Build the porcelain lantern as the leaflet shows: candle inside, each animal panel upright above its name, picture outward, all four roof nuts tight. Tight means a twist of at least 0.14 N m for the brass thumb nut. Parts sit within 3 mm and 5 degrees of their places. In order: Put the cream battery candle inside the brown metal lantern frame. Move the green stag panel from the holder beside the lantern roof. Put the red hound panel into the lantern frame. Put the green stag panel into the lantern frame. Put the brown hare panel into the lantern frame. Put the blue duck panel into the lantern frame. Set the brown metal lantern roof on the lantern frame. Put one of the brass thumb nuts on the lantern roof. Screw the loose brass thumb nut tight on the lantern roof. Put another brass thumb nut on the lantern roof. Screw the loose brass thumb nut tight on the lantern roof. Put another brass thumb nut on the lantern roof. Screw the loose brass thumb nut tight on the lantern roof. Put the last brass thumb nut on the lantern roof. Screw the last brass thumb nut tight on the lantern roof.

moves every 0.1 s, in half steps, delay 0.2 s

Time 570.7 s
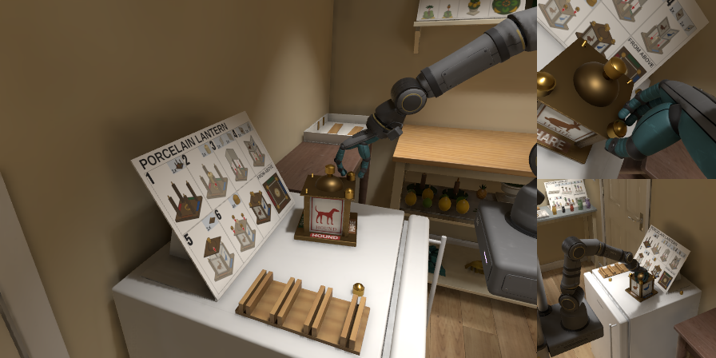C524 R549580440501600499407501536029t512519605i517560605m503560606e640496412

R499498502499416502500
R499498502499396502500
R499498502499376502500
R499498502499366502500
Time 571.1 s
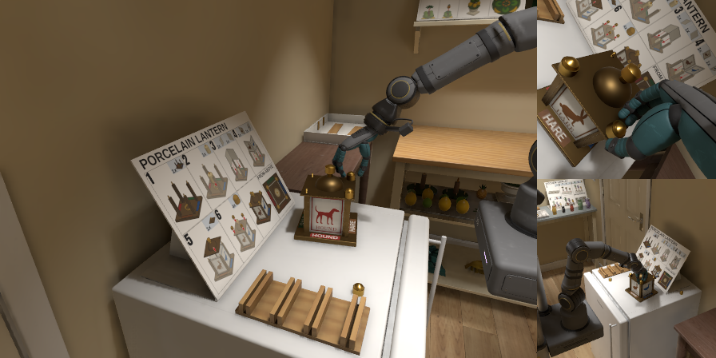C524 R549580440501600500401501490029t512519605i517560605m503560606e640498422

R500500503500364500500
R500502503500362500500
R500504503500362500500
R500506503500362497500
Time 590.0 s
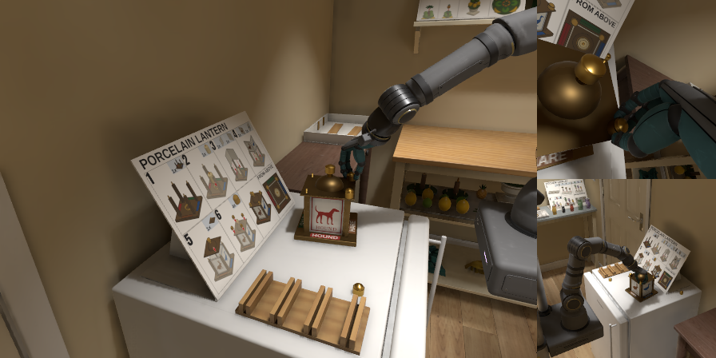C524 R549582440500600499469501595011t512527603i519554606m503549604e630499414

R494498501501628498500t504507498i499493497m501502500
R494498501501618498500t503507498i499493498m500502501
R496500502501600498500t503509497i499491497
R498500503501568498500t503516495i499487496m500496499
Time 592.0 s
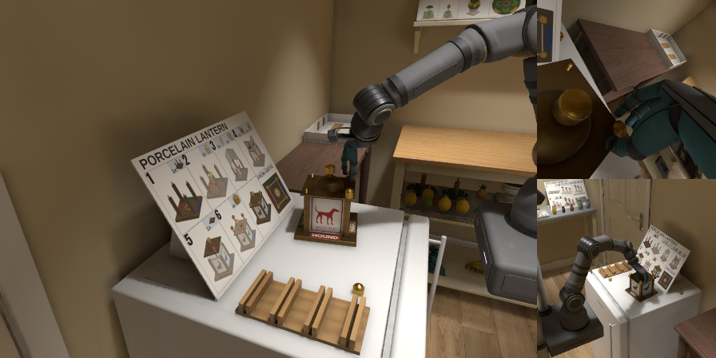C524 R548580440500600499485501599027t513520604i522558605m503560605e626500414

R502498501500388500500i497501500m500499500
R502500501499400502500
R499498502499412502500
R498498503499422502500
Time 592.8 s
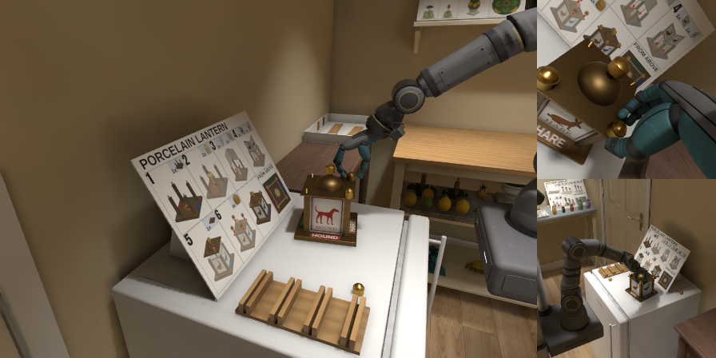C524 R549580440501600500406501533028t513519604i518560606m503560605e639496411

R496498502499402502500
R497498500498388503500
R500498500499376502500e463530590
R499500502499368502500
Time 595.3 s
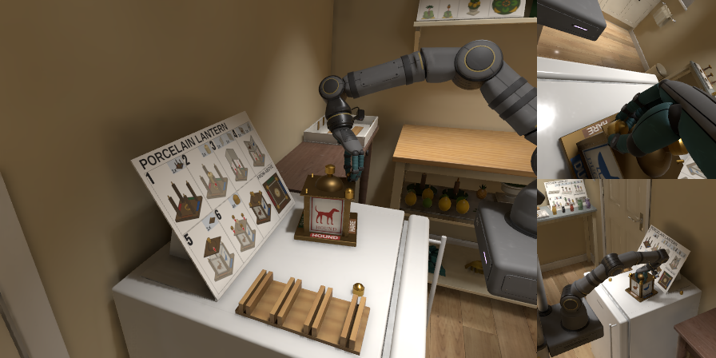C524 R549582440500600501509501400015t512525604i518553606m503552605e617515442

R500498500500632500500t504526488
R498498499500634500500t506527488i495483493m501493497
R498498503500634500500t506529486i499480491
R499498502499632502500t505526488i497482492
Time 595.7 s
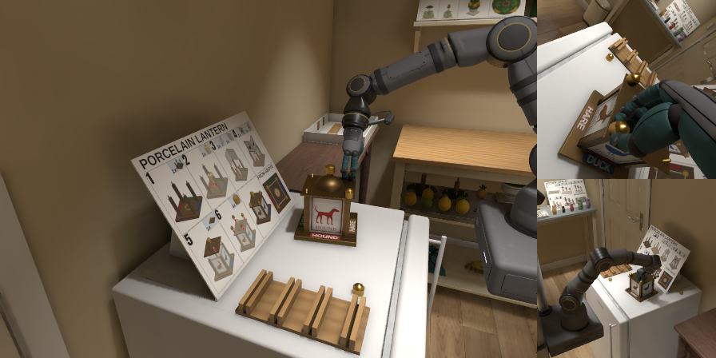C524 R549582440501600501439501421012t512526604i517551605m502551604e630503432

R500498500502620501500t506521491i494488494m501494498
R498498503502606501500t506518493i497487495m501495498
R499500504500594500500t504516494i501487495
R499498504500582500500t502515495
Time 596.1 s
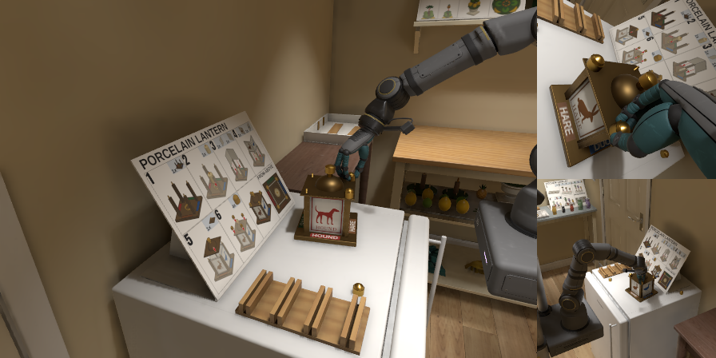C524 R549582439501600500401501484013t514527604i517551605m503553605e637497417

R500498503500574500500t500515495m500495498
R500498503500568500500t501518493i499484494m500493497
R502500501500570500500t502523491i498482493m500492497
R500500503501578498500t503525489i498481492m501491496
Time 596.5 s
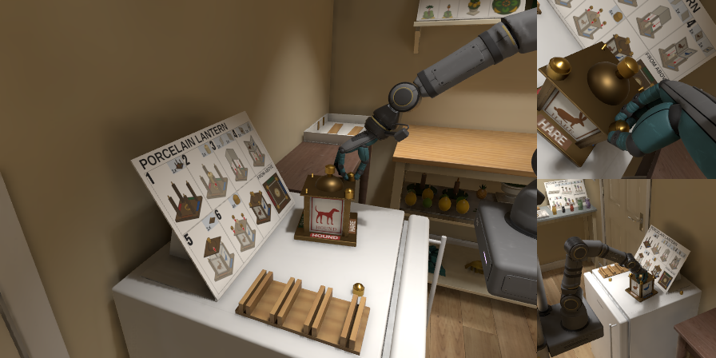C524 R549582440501600499405501532013t514526604i518551605m503553605e639496411

R499498504503588500500t504525489m501490496
R501498506503590500500t505524490
R501498506503586500500t506523490i496483492m500490496
R501498506503568500500t507520492i496486494m500491496
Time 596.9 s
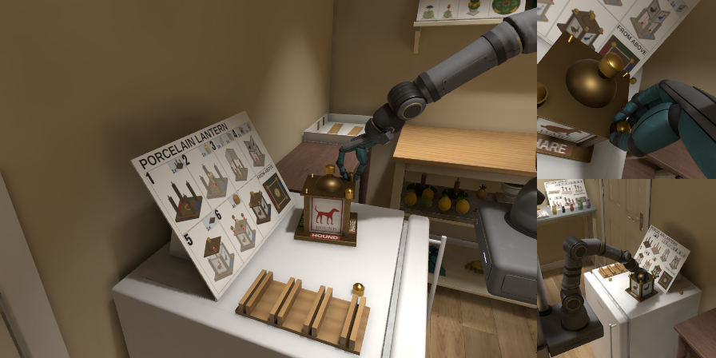C524 R548582440500600498429501570012t511527603i521550605m504554605e636497411

R502498504501542498500t506512496i497490496m500494498
R504498505501520498500t507514496
Rt507515495i499488496
Rm501494497
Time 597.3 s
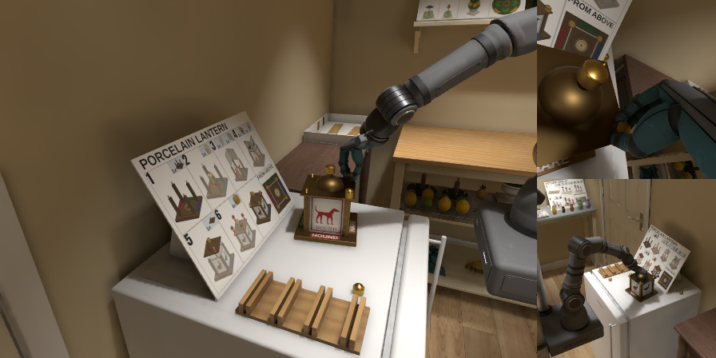C524 R548582440500600499458500591013t510527604i518551605m503553605e631498412

R505498504i499489496
R505498504501508498500t507516494i498488495m501494497
R506498505501528498500t507518493i498487494m501493497
R506498505501536498500t508520492i498485494
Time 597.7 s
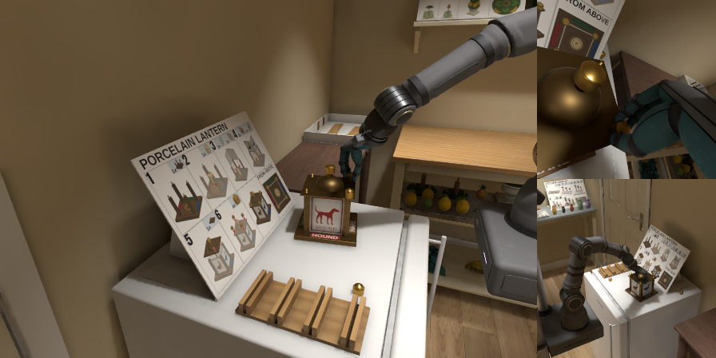C524 R548582440500600500460500592013t511526604i519550605m503553605e631498412

R506498505501530498500t508522491i497483493m500491497
Rt509524490i497482492m500490496
hold
Rt509522491i497484493m501492496
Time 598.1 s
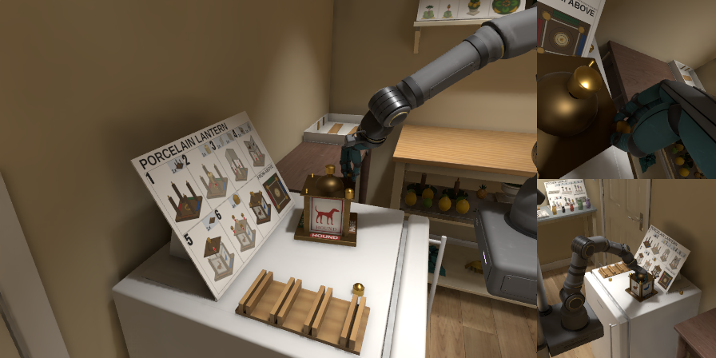C524 R548582440500600500475500597012t511527604i519551605m503553605e628499413

Rt507519492m501495497
R500498503498512499500t506514495i493488495m500497499
R502498504498536499500t506513496i494489496
R503498502498548499500
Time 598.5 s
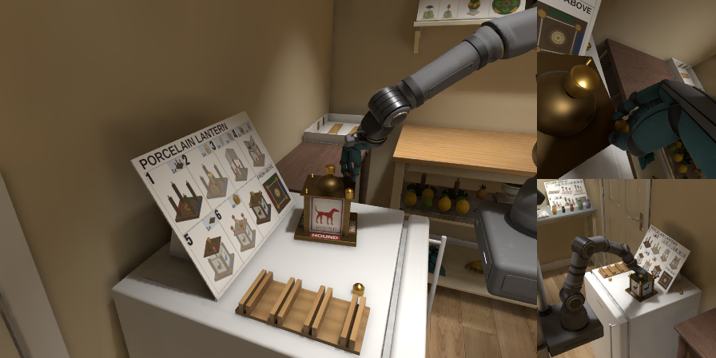C524 R549582440500600500477500597012t513527604i522550605m504552604e628499413

R505498504501538498500t507512496i496489496
R508500503501520498500t506511496i497490496m501496498
Rt500511496i498488496m501492497
Rt499515495i498486495m501490497
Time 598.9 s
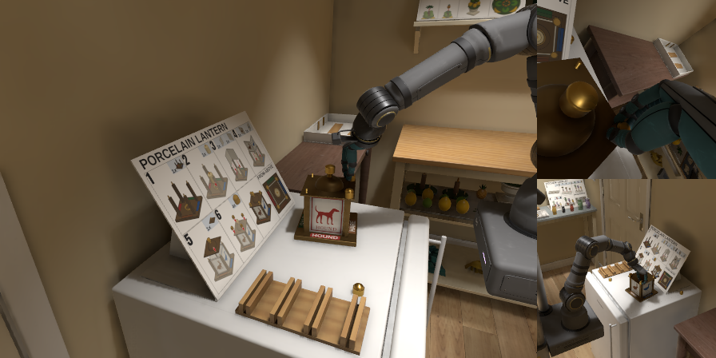C524 R548582440500600500497500600010t519529603i519549605m503553605e623501414

Rt499519492i498484493m501489495
Rt500511497i499491497m501494498
Rt500501500i501500500m500500499
Rt500499500i501502500m500502500
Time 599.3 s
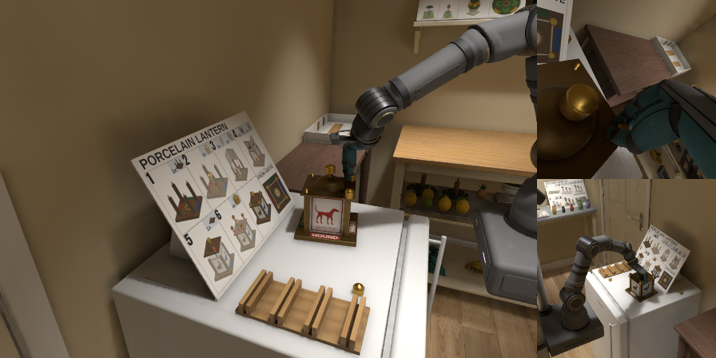C524 R548582440500600500498500600009t519529603i518548605m503552605e623501414

Rt500499500i499502500m500502500
Rt499498500i499502500m500502500
Rt499497500i499502500m500503500
Rt497492500i499509499m500506500
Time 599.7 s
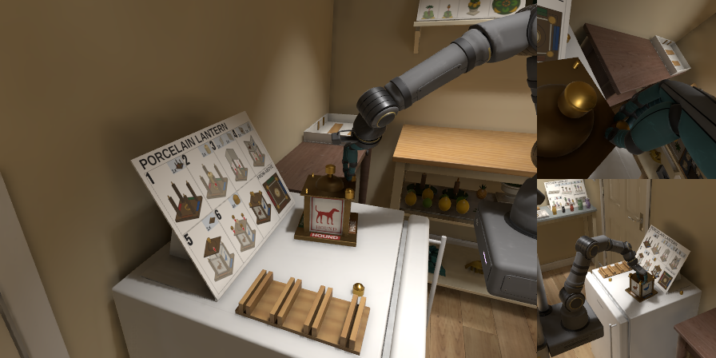C524 R548582440500600500498500600014t520527604i519553606m503555605e623501414

Rt494491500i499509499
Rt494492500m500503500
R499498502t496498500i499502500
Ri500499500
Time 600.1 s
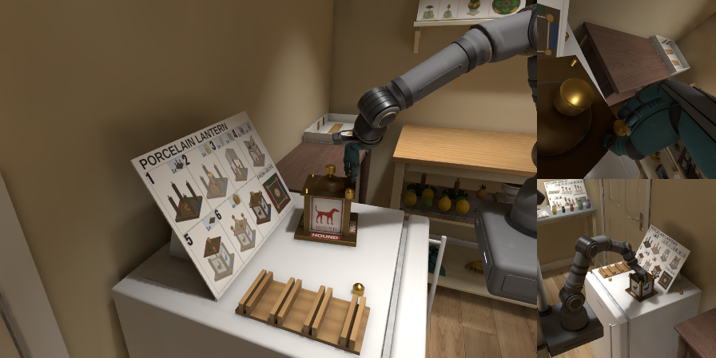C524 R549582440500600500498500600031t515518604i518562605m503560605e623501414

hold
Ri500499500
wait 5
R500502503
hold
hold
hold
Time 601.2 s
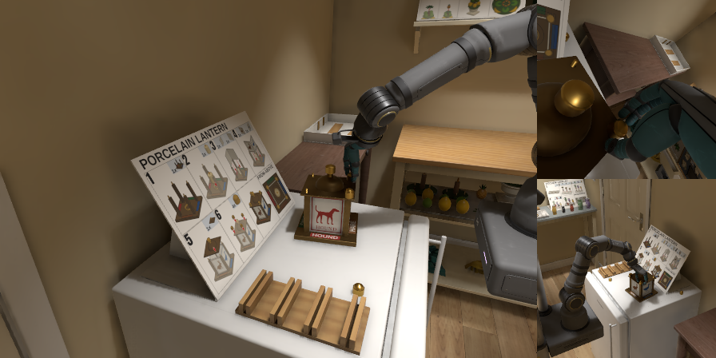C524 R549582440500600500498500600030t513518604i518561605m503561605e623501414

R499498502500496500500t500501500i500499500m500499500
R499498502500490500500t500505500i500496500m500498500
R499496502500478500500t500501500i500499500m500499500
R500494500500462500500t500507499i500495499m500497499
R500494500500434500500t500498500i500501500m500501500
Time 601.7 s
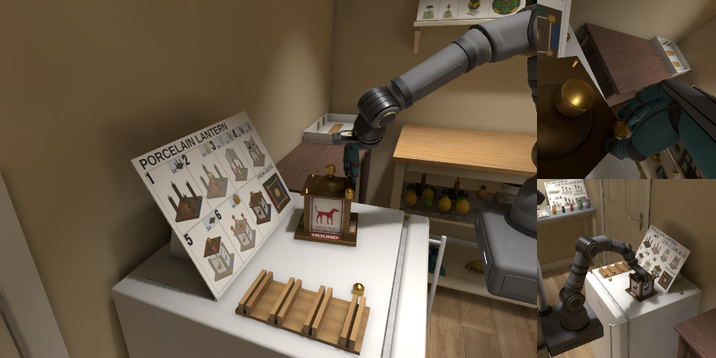C524 R549582440500600500495500600026t513520604i518558605m503559605e624501414

R500494500500410500500m500501500
R502494501498392499500
R502496501497388500500
R500496503499398502500
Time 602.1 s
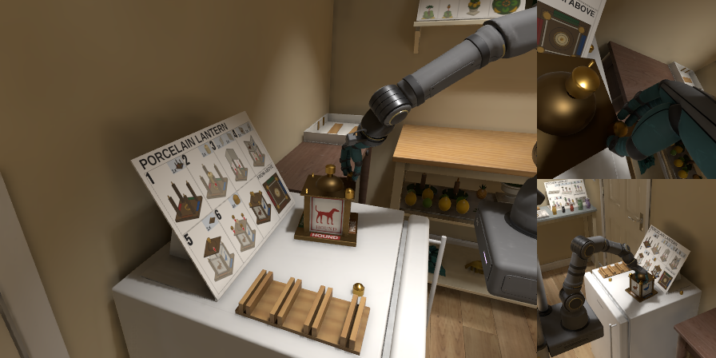C524 R549581440501600500458500591026t513520604i518559605m503559605e633498412

R500498503499412502500
R498498503500424503500
R499500504500430500500
R499500504502430501500
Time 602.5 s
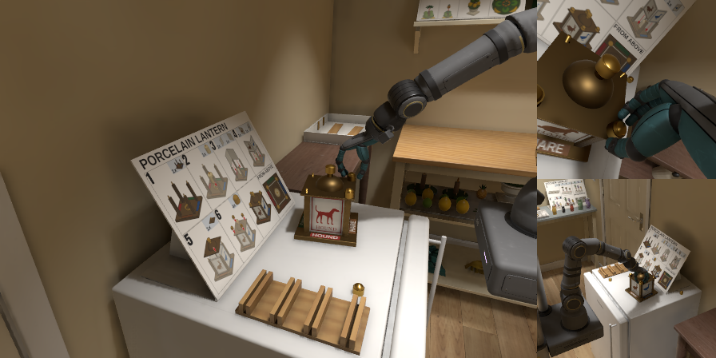C524 R549581440501600499415501552028t513519604i518559605m503560605e639496410

R498500503500430500500
R497502500500424500500
R497502500499410502500
R497502500499404502500
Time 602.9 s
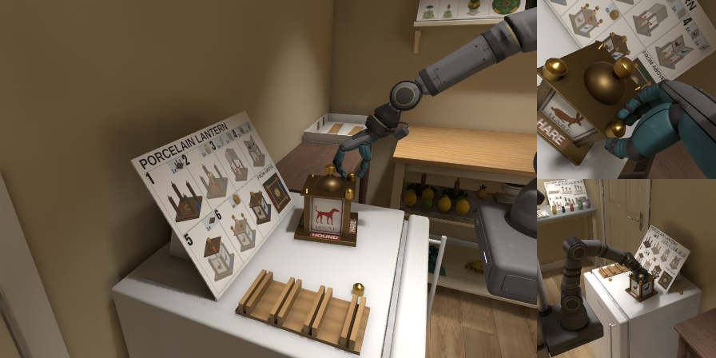C524 R549581440501600500402501520028t513519604i518559605m503560605e639496412

R499504502499416502500
R500504503499438502500
hold
hold
